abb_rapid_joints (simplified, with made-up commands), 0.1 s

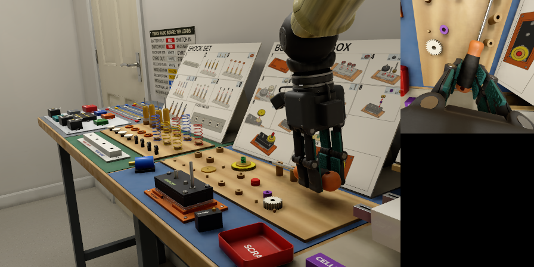R joints 106 41 52 92 -83 -63 164, 823 -281 51, 6 -7 -100, 89 -46 9, 32. Torso joints 709. Camera 213 -556 291, 73 64 -24, 65 -76 -6
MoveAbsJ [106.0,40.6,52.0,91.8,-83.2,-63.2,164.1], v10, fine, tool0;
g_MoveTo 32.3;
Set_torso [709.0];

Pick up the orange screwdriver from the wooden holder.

MoveAbsJ [111.2,38.5,48.4,97.6,-94.3,-65.5,165.4], v300, fine, tool0;
g_MoveTo 15.3;
